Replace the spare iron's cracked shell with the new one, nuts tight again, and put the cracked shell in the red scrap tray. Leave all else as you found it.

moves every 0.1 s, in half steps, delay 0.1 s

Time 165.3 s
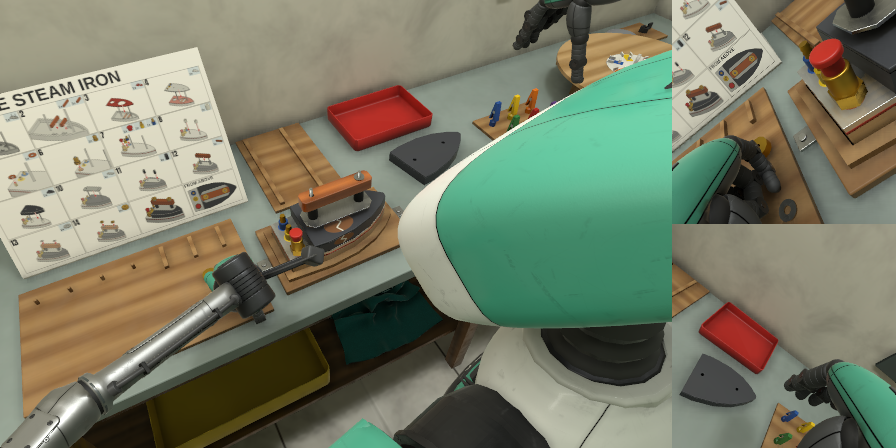C548 R581590413500600500453500588096t515488623i521606624m504606625r487607622l472604602e655592362 L464665352500600500547500411020t516478605i517430606m506457571r490459562l479460557e434593258

L503434503500502500500t500497500i500502500m500500497r500500497l500500498
L510416508500508500500t500501501i499499502m500500505r500500505l500500502e503462497
L523406520500518500500l500501505e506456508
L539404535500530500500i500498501r500500505e507458522
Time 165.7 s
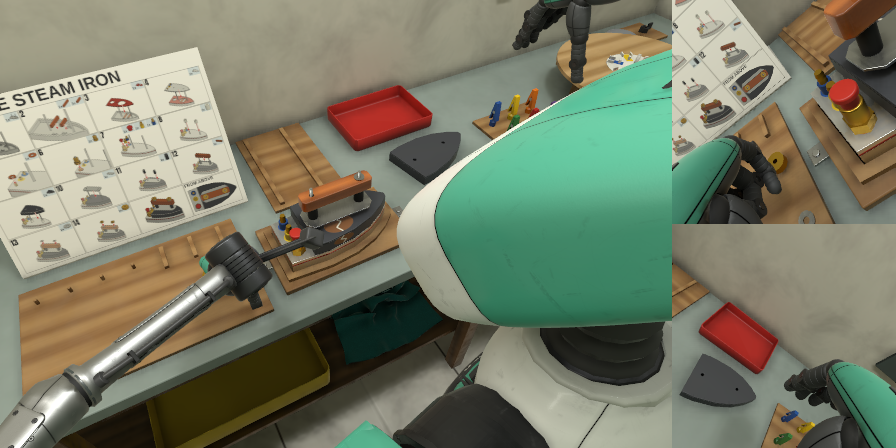C548 R581590413500600500453500588096t515488623i521606624m504606625r487607622l472604602e654592362 L465651353500600500543500410018t516476606i517430607m506457571r490460563l479460556e434586257

L548404544500538500500t501500500i500500499r500500502l500500502e510456531
L549406547500540500500i500501500
L551408547500540500500t500498500i500502500
L556418551501542498500t500496499i500504499m500500497r500500497l501500498
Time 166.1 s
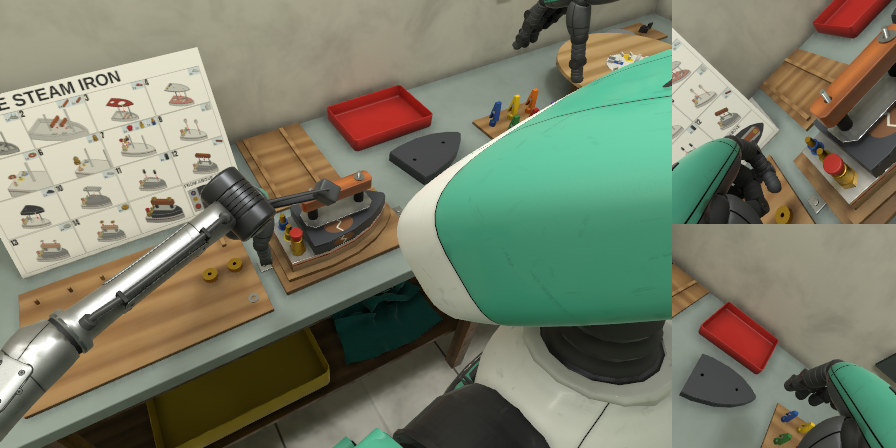C548 R581590413500600500453500588096t515488623i521606624m504606625r487607622l472604602e655591362 L475632362500600500518500402019t517477606i517430607m506457574r490460566l478461559e437578265

L564432560501544498500t500499500i500501500m500499500r499500500l501500500
L574456568500544500500m500500501r500500501
L580478574500542500500l500500501e534494590
L583492577500542500500e542498593
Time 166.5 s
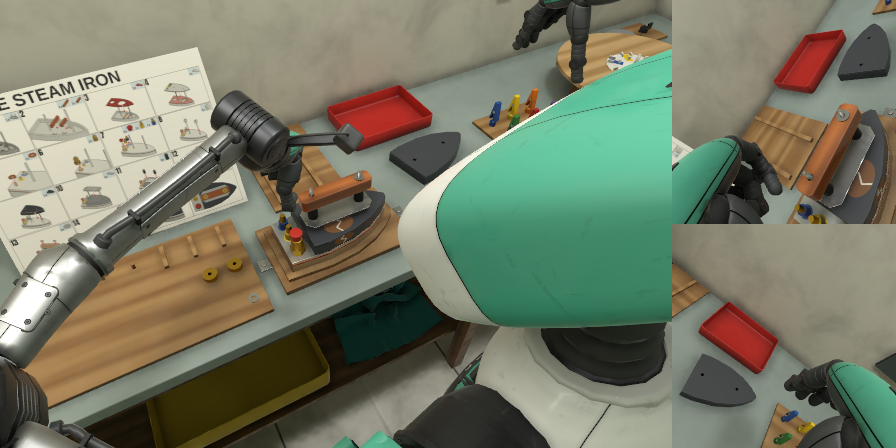C548 R581590413500600500453500588096t515488623i521606624m504606625r487607622l472604602e655591362 L491620377500600499484499401016t517475606i517431607m506457574r490460566l479461559e442575281

L583498577503540499500t500499500
L581504572503540499500
L565516558503532499500
L538532536502518501500
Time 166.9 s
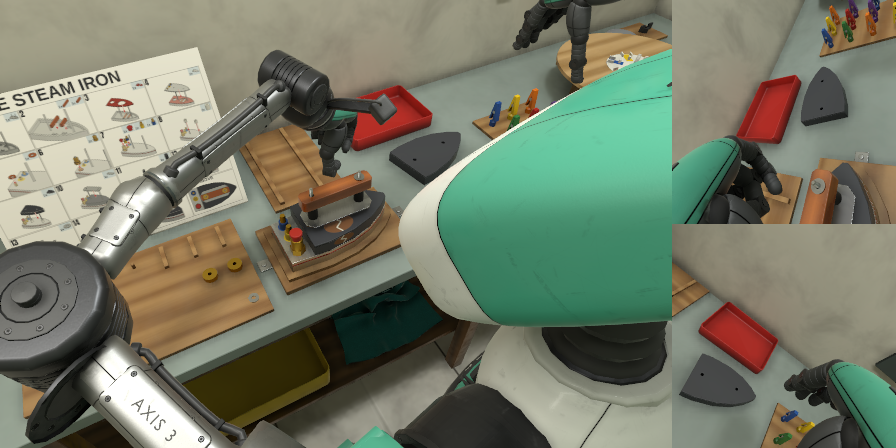C548 R581590413500600500453500588096t515488623i521606624m504606625r487607622l472604602e655591362 L506619390500600499459499409016t517475606i517431608m506457574r490460566l479461559e452579298

L514534515502506501500
L501518503
hold
L500500500500500500500
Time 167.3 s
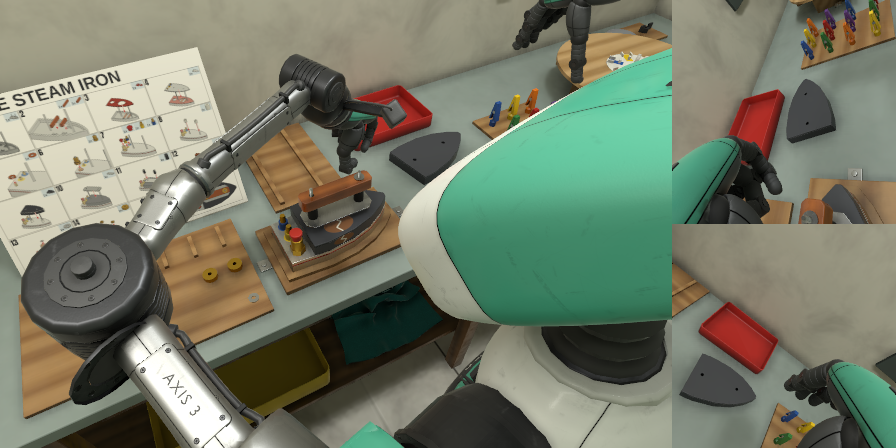C548 R581590413500600500453500588096t515488623i521606624m504606625r487607622l472604602e655591362 L509624394500600500455500411016t517475606i517431608m506457574r490460566l479461559e453581301

L500500500
hold
L499508497
L501522496e497502497
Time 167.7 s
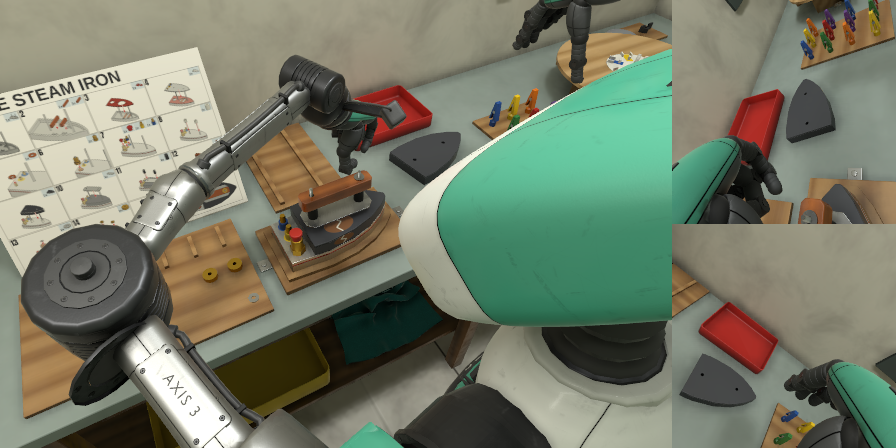C548 R581590413500600500453500588096t515488623i521606624m504606625r487607622l472604602e655591362 L509625394500600500454500411016t517475606i517431608m506457574r490460566l479461559e453581301

L501534496
L501538498
L500536500
L500524500
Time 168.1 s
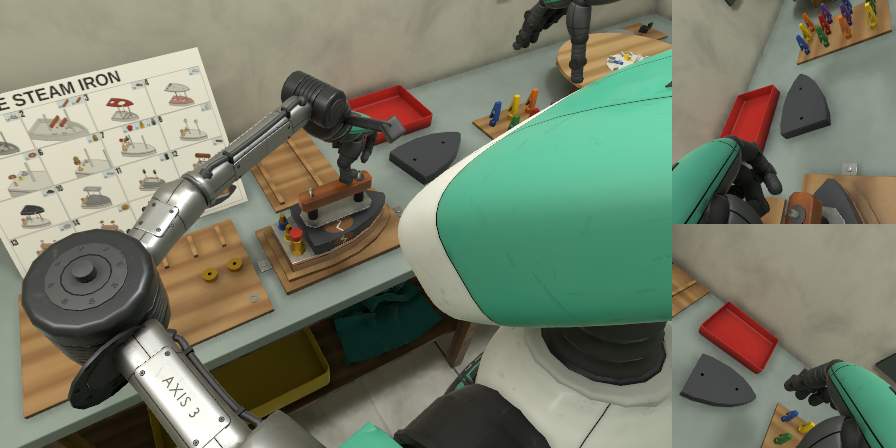C548 R581590413500600500453500588096t515488623i521606624m504606625r487607622l472604602e655592362 L509632393500600500454500411016t517475606i517431608m506457574r490460566l479461559e452584301

L500514500
hold
hold
Lt500498500i500502501
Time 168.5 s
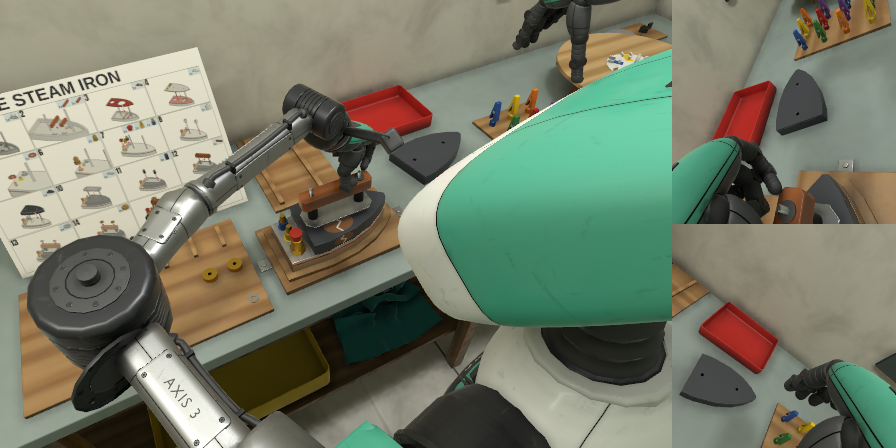C548 R581590413500600500453500588096t515488623i521606624m504606625r487607622l472604602e655592362 L509634393500600500455500411015t517475606i517431607m506457574r490460566l479461559e452585301

Lt500496500i500504501
hold
Lt500497500i500505500
Li500505500
Lt500498500
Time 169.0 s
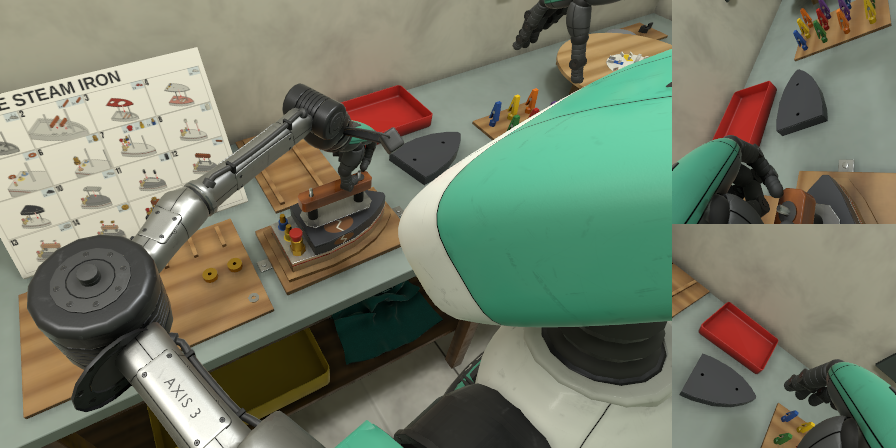C548 R581590413500600500453500588096t515488623i521606624m504606625r487607622l472604602e655592362 L509634393500600500455500411008t517470606i518437607m506457574r490460566l479461559e452585301

Lt500498500i500504501
Lt500497500i500504501
Lt500497500i500504500
Lt501497500i501505500
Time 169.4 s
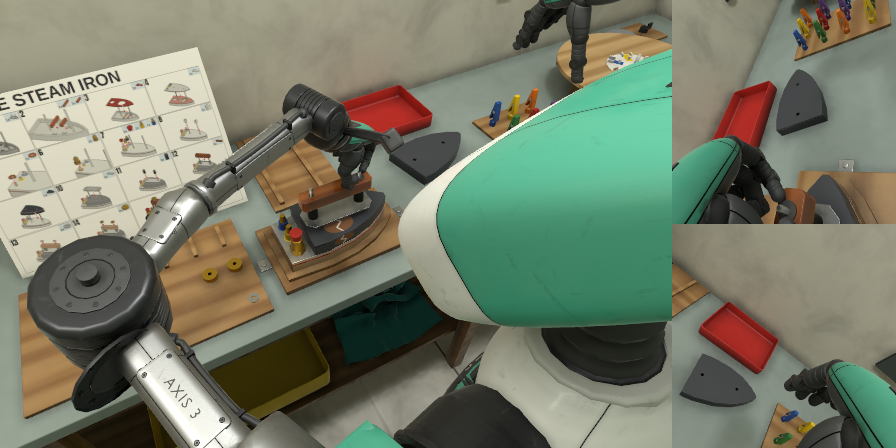C548 R581590413500600500453500588096t515488623i521606624m504606625r487607622l472604602e655592362 L509634393500600500455500411004t517468607i518440608m506457574r490460566l479461559e452585301

Lt500500499i500501499
Lt501498498i501504498m500500498r500500498l500500498
Lt501497498m500500497r500500497
Lt501496498m500500497l501500497
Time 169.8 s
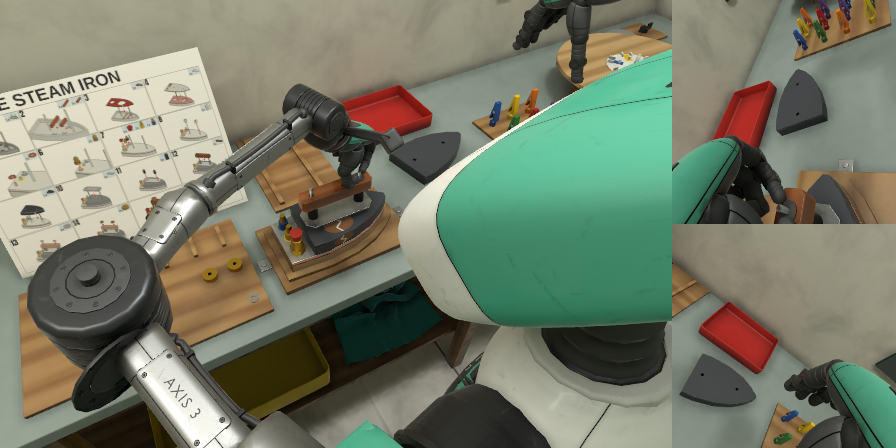C548 R581590413500600500453500588096t515488623i521606624m504606625r487607622l472604602e655592362 L509634393500600500455500411004t518468606i518441607m506457573r490460565l478461558e452585301

Lm500500497r500500497
Lm500500497r500500497l501499498
Lt500497498m500500497r500500497l500500498
L501498498
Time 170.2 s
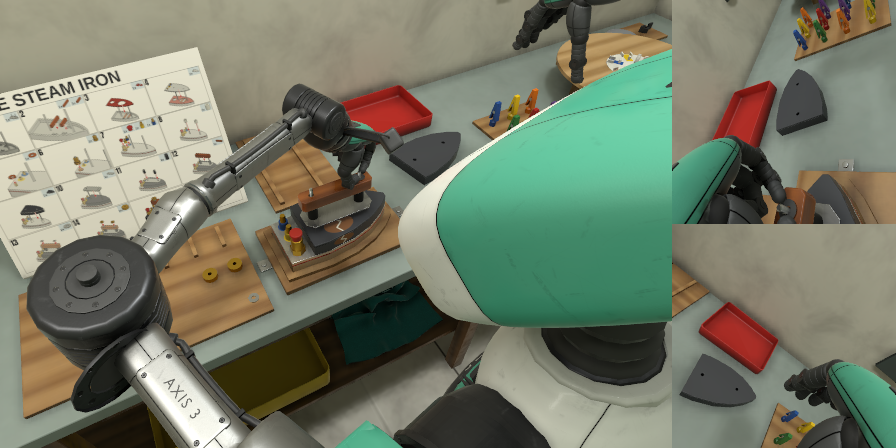C548 R581590413500600500453500588096t515488623i521606624m504606625r487607622l472604602e655592362 L509634393500600500455500411004t518467606i518441608m506457568r490460561l479460555e452585301

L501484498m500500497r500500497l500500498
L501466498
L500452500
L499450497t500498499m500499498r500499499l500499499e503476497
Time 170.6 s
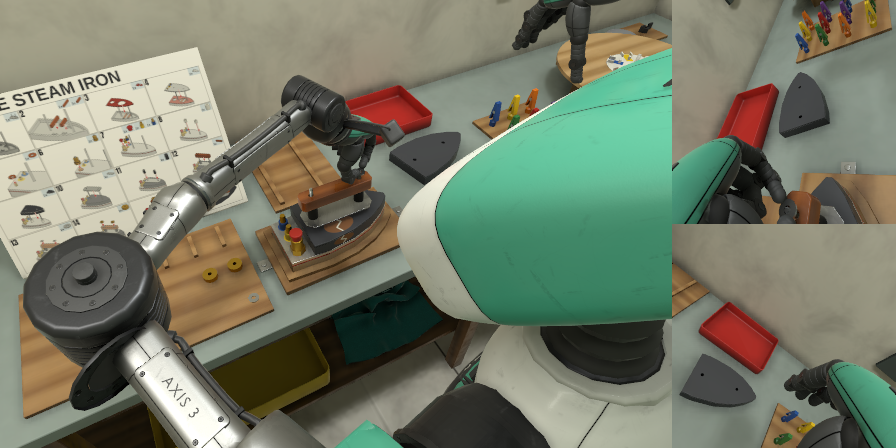C548 R581590413500600500453500588096t515488623i521606624m504606625r487607622l472604602e655592362 L509628393500600500454500411003t518467606i518440608m506457566r490460559l479460553e452583300

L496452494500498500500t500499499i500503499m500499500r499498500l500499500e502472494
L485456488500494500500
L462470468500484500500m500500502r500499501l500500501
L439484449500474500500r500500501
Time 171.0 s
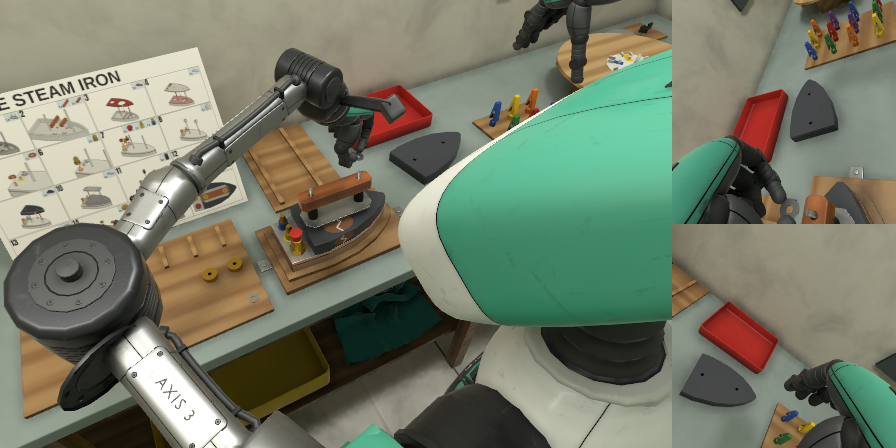C548 R581590413500600500453500588096t515488623i521606624m504606625r487607622l472604602e655592362 L506620390500600500459500409004t518467606i518441608m506456566r490458559l478459553e450578297

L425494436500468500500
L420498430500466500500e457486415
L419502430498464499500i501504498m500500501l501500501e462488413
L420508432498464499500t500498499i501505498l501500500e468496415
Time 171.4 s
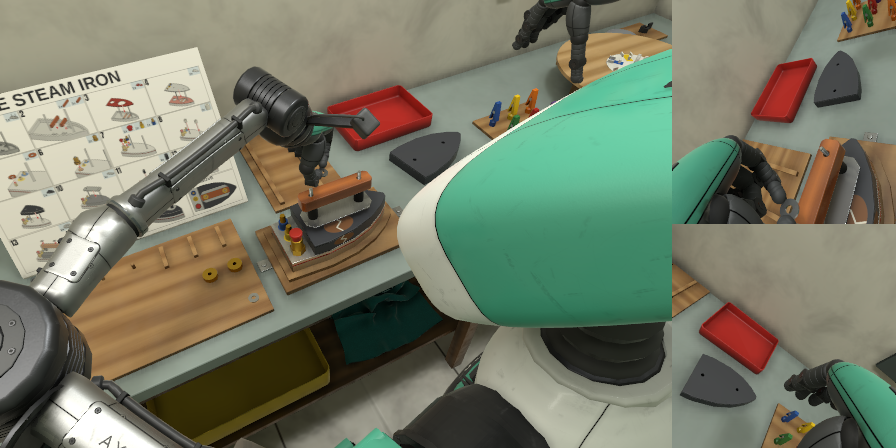C548 R581590413500600500453500588096t515488623i521606624m504606625r487607622l472604602e655591362 L490619377500600501482501402004t518467606i518441608m506456567r490458560l478459554e441575279

L423528435498464499500t500497499m500500499e473506419
L426544438499462502500r500500499l500500499e477516424
L434560441497462501500i501505497m500500498r500499498e482520435
L439568445498464499500m500500498l500499499
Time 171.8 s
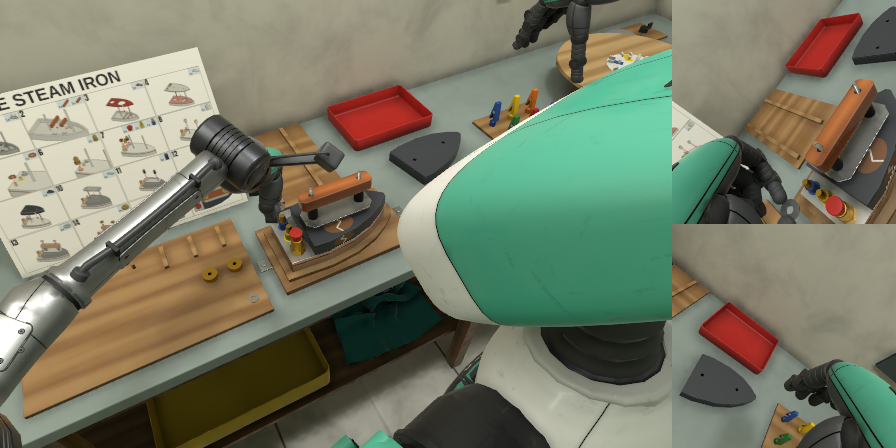C548 R581590413500600500453500588096t515488623i521606624m504606625r487607622l472604602e655591362 L473629362501600500512500401004t517467607i518441608m506456566r490458558l478459553e436578263

L439572449500466500500
L439574449499466502500t500497498i501504498
L441574450497464501500t500498498m500500501r500501501l501501501
L445572451497466501500i500503499m500500502
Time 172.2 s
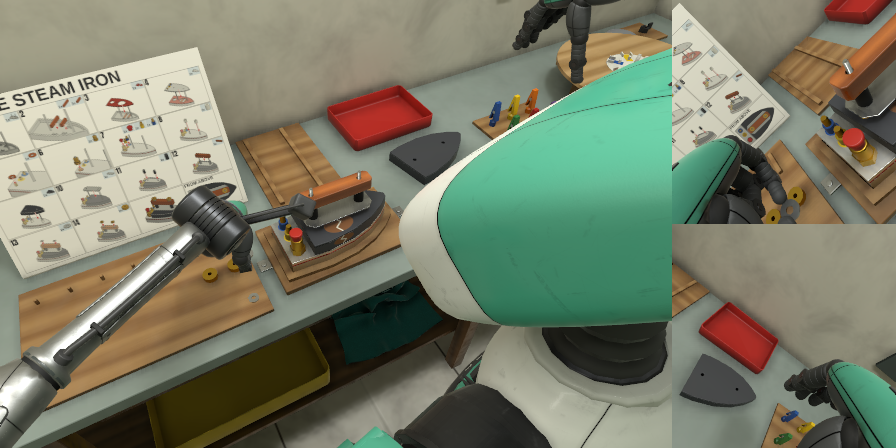C548 R581590413500600500453500588096t515488623i521606624m504606625r487607622l472604602e655591362 L462643353501600500534500406004t517467607i519441608m506456565r490458558l478459553e434585252

L458564462500474500500m500500503r500501502
L474556476500484500500l500500501e498518480
L487552489e499512497
L493548495499496502500
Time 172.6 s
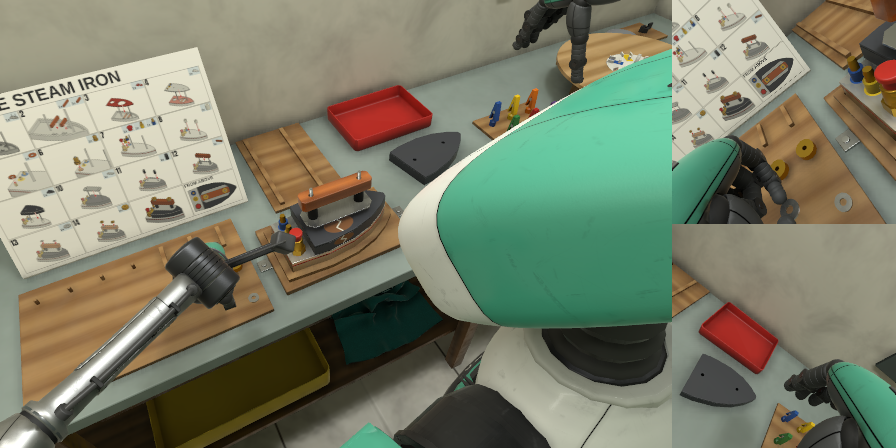C548 R581590413500600500453500588096t515488623i521606624m504606625r487607622l472604602e655592362 L455657347501600500546500411004t518467606i518441609m506456568r490459560l478460554e434590248

L498546499
L500540500
L500530500
L500516500
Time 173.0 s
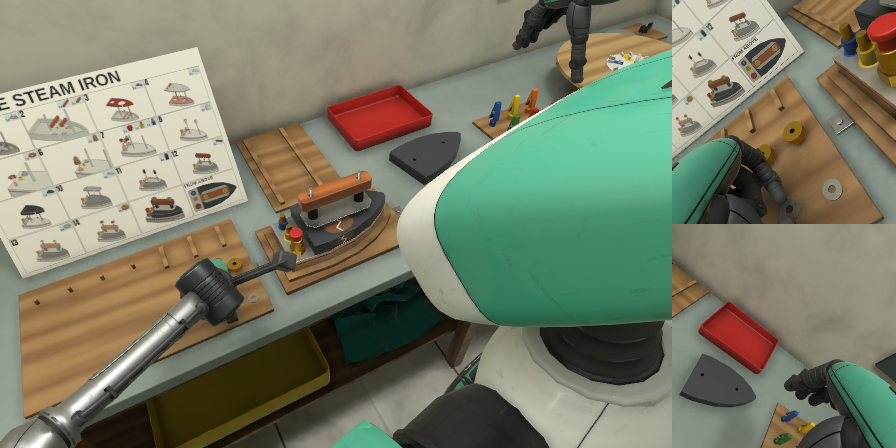C548 R581590413500600500453500588096t515488623i521606624m504606625r487607622l472604602e655592362 L455664347500600500547500412004t518467606i518441609m506456568r490459560l478460554e434593249

L500510500
L501508498
L501506498
hold
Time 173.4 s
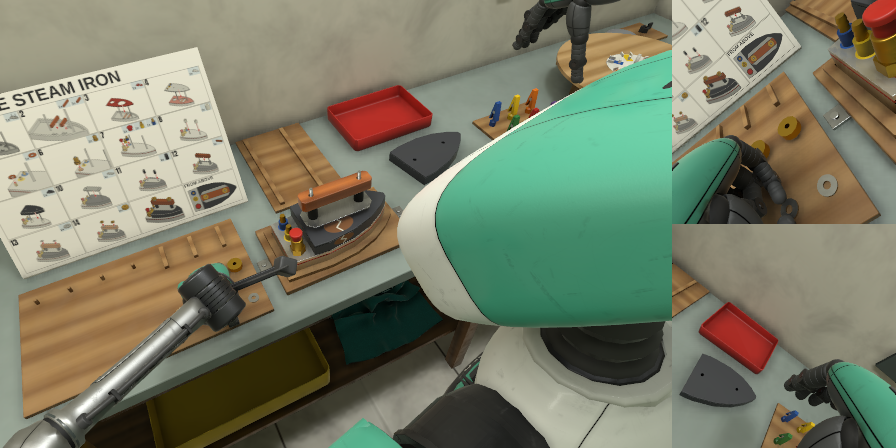C548 R581590413500600500453500588096t515488623i521606624m504606625r487607622l472604602e655592362 L455665347500600500547500412004t518467606i518441608m506456568r490459560l478460554e434594249

hold
Lt500499500i501502499
Lt500499500i500500501
Lt500501500i500499500
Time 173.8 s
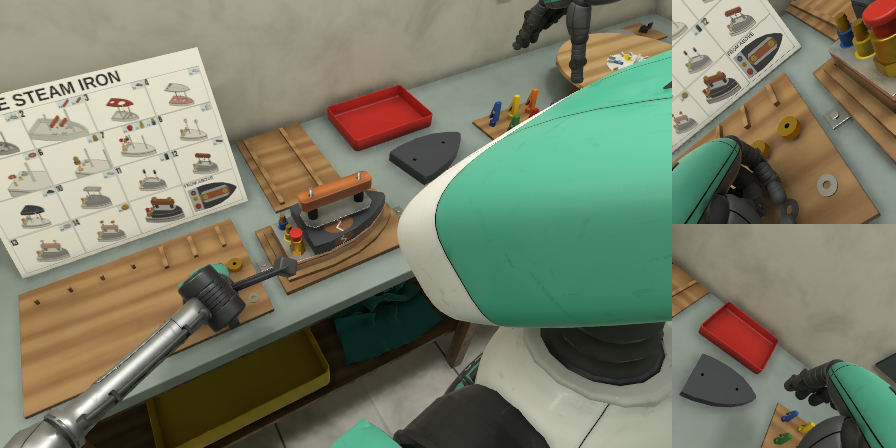C548 R581590413500600500453500588096t515488623i521606624m504606625r487607622l472604602e655592362 L455665347500600500547500412004t518467607i518441608m506456568r490459560l478460554e434594249

Lt500502500i499498500
Lt500503500i499497500
Lt500504500i499496501
Lt499509501i498488501m500500502r500500502l500500502
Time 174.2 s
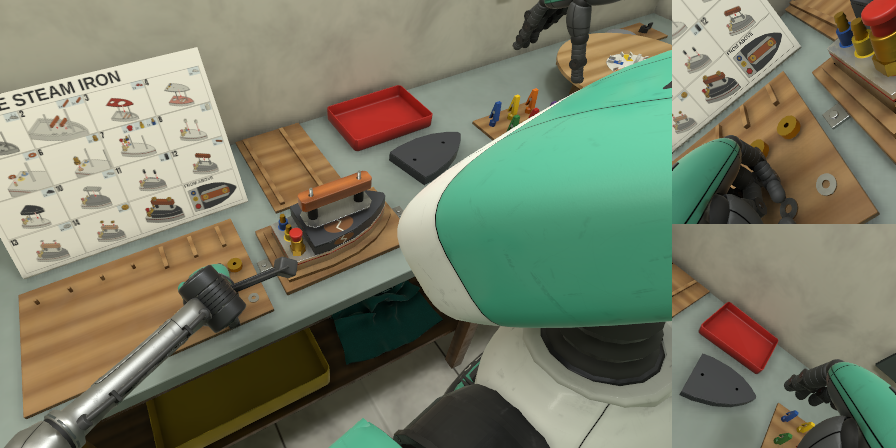C548 R581590413500600500453500588096t515488623i521606624m504606625r487607622l472604602e655592362 L455665347500600500547500412008t518471606i518439607m506456568r490459560l478460555e434594249

Lt499512500i498485500m500501504r500501503l501501503
Lt499512500i498485500m500501505r500501504l501501504
Lt499509500i499490500m500500504r500501503
Lt500505499r500500502l500500502
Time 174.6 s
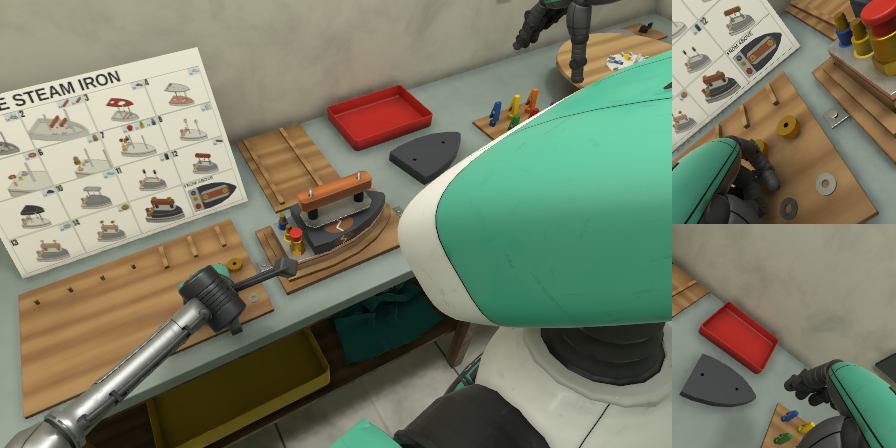C548 R581590413500600500453500588096t515488623i521606624m504606625r487607622l472604602e655592362 L455665347500600500547500412026t516482606i516425607m506457573r490460564l479461558e434594249

Lt500499500i500499500m500500502r500500502
L500502500t500498500i500503500m499500500r500500501
Lt500496499i501505499m500500497r500500497l500500497
Lm500500497r500500497
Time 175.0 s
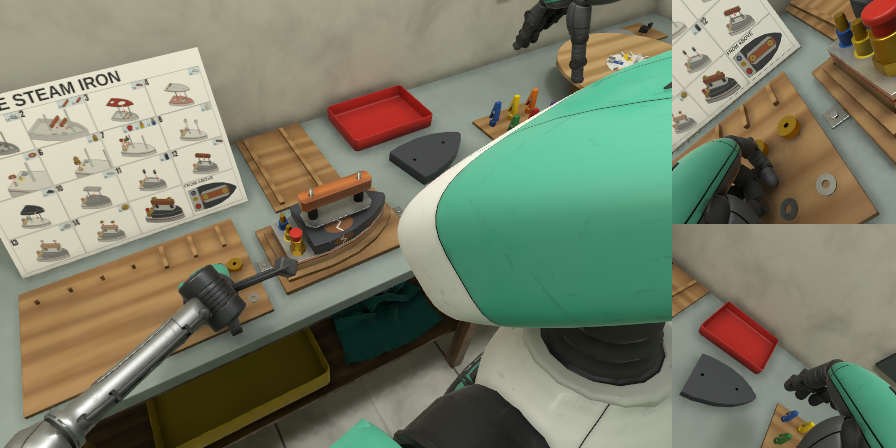C548 R581590413500600500453500588096t515488623i521606624m504606625r487607622l472604602e655592362 L455665347500600500547500412024t516481606i517426606m506456572r490460564l478461558e434594249

L500494500t500496500i500504500m500500497r500500497l501500497
L500478500t500497500m500500497r500500497l501499498
L500460500i500502500m500500497l501499498
L500446500t500498500i500502500m500500497r500500497l500500498
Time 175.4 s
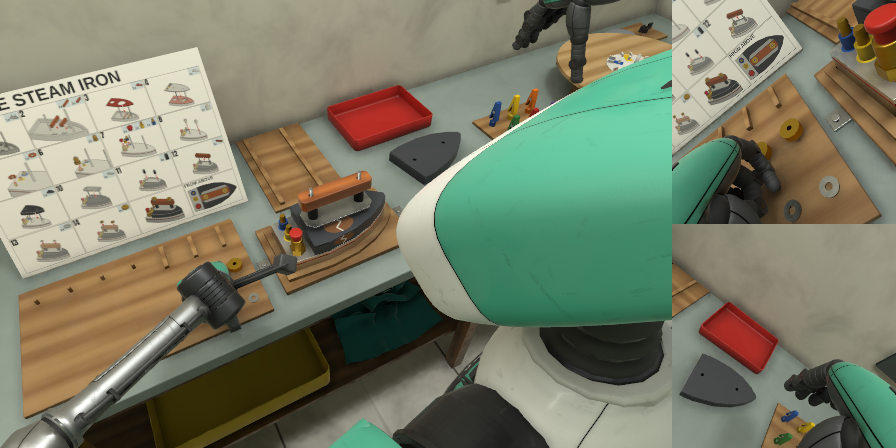C548 R581590413500600500453500588096t515488623i521606624m504606625r487607622l472604602e655592362 L455661347500600500547500412020t516477606i517429607m506456569r490460561l479460555e434593248

L500444500t500501501i500499501m500500505r500500505l500501505e501474490
L500462500r500500504l500501503
L500484500r500500503
Lr500500502l500500502
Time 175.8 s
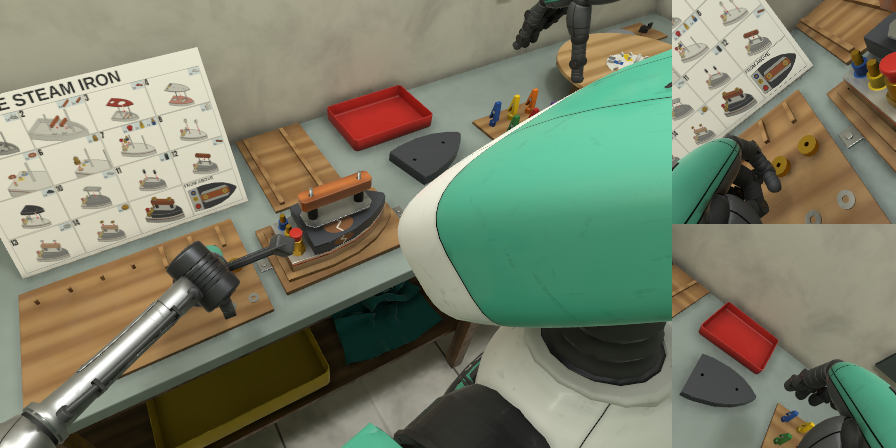C548 R581590413500600500453500588096t515488623i521606624m504606625r487607622l472604602e655592362 L455654347500600500547500412021t516478607i517428608m506457574r490460564l479461558e434589247

Lm500500501
Li500499502
Lt501504507i499493509m500498507r500501504
Lt503515515i500481516m499489531r499502520l501503511
Lt499526516i502471513m498460547r497476549l499493536
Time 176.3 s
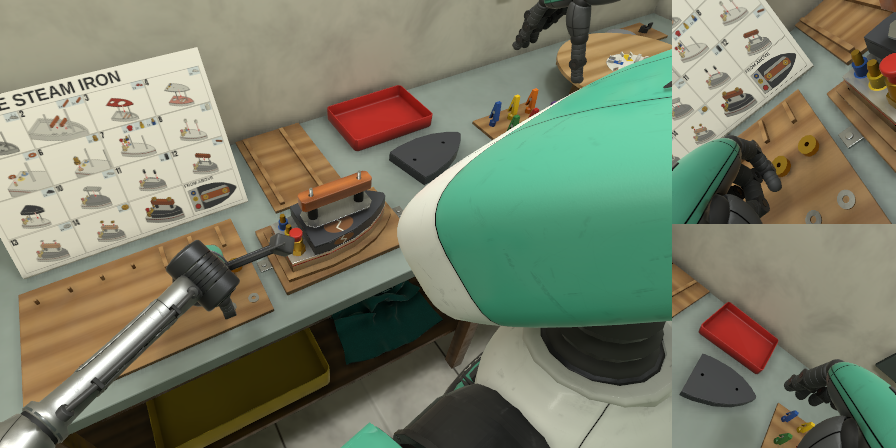C548 R581590413500600500453500588096t515488623i521606624m504606625r487607622l472604602e655592362 L455654347500600500547500412026t517480611i516423614m506456578r490461568l479461560e434589247

Lt499526510i504475506m498448542r496444551l494462547
Lt500520502i502486500m499454520r498433532l491435530
Lt499509499i503499501m500478504l494446509
Lt498504499i502502501m500486499r501482499
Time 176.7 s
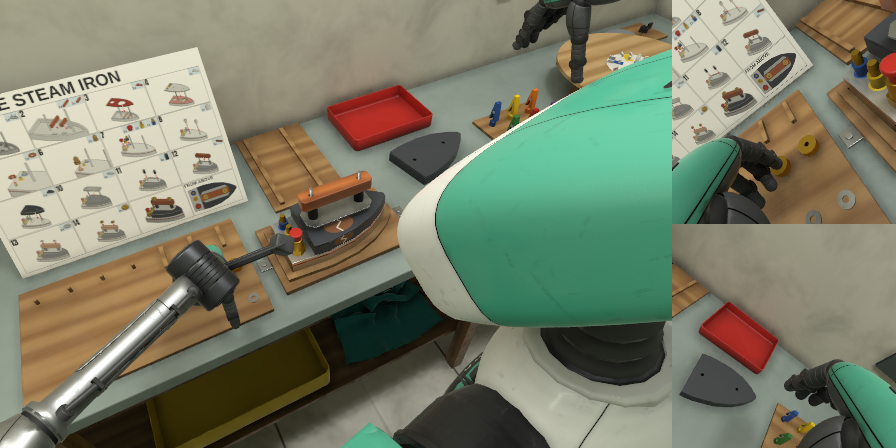C548 R581590413500600500453500588096t515488623i521606624m504606625r487607622l472604602e655592362 L455654347500600500547500412095t517510624i519394624m504404626r487404623l472414609e434589247

Li502501500r500494499l501490495
L500496500i500498500
L501478498i500499500l500495497
L500454500i500499500r500500499
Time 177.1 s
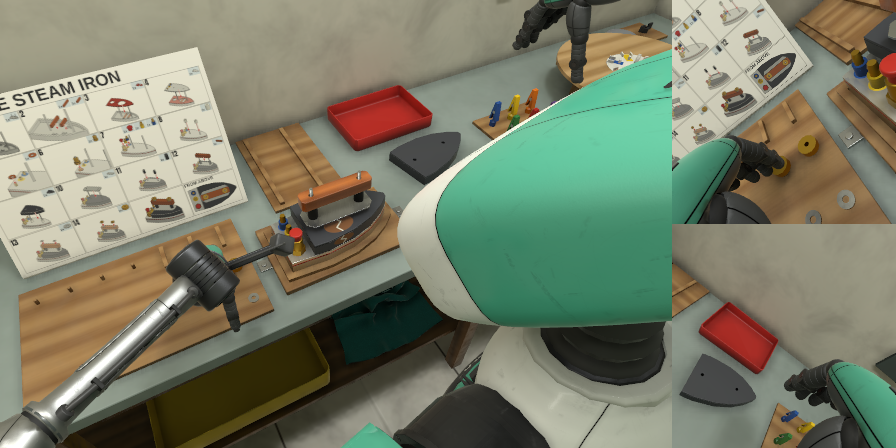C548 R581590413500600500453500588096t515488623i521606624m504606625r487607622l472604602e655592362 L455652347500600500547500412096t515512623i521394624m504394625r487393622l473399604e434589247

L505436504r500501500
L512432508t500497501i500502501m500503500r500503500l499499500
L519440517
L528454524t500499500i500504501l500501501e503472535
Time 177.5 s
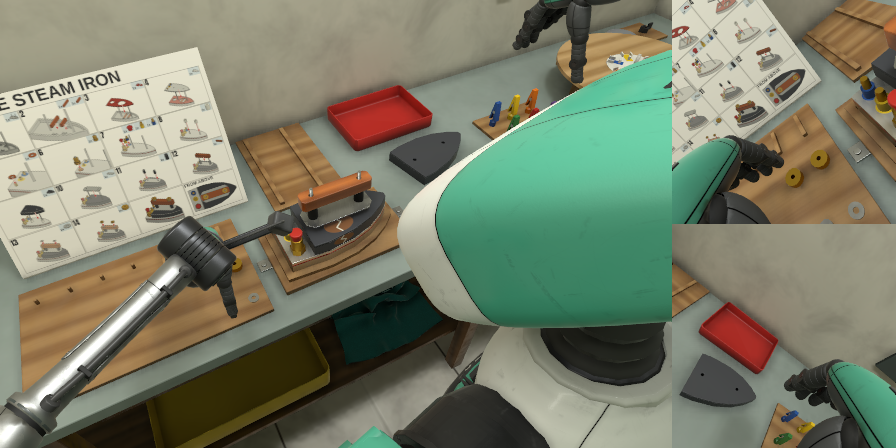C548 R581590413500600500453500588096t515488623i521606624m504606625r487607622l472604602e655592362 L457641349500600500547500412096t515511623i521396625m504395625r487395622l472398604e434585248

L534464531t500499500r500504500e503470541
L538468532t500494502i500505501m500503501r500506500l500504502
L537468534t500496501i500501500m500502500r500501500l500501501
L537468534t500494501i500504500m500505500r500505500l500502501
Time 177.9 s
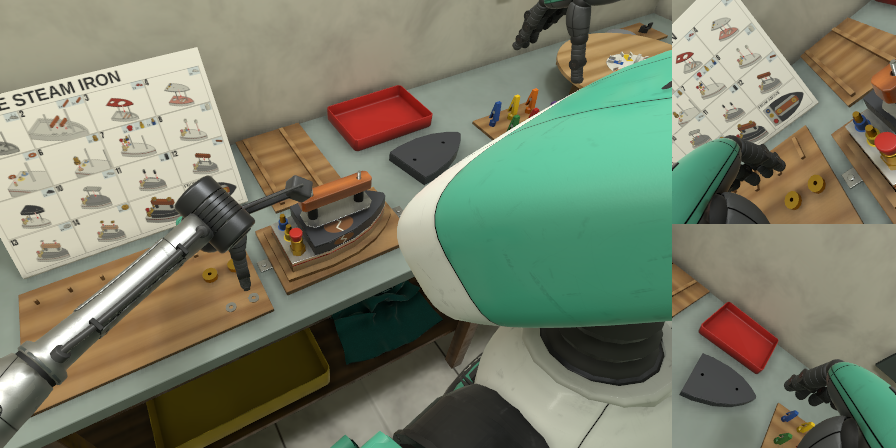C548 R581590413500600500453500588096t515488623i521606624m504606625r487607622l472604602e655592362 L464633355500600500547500412092t515507624i521401626m504398626r487400622l472402606e435580258

L539470533t500497500l500501501
L539470533t500497500i500504500m500505500r500505500l500503501
L539468535t500498500i500503500m500505500r500505500l500504502
L539468535t500497500i500504500m500505500r500505500l500503501
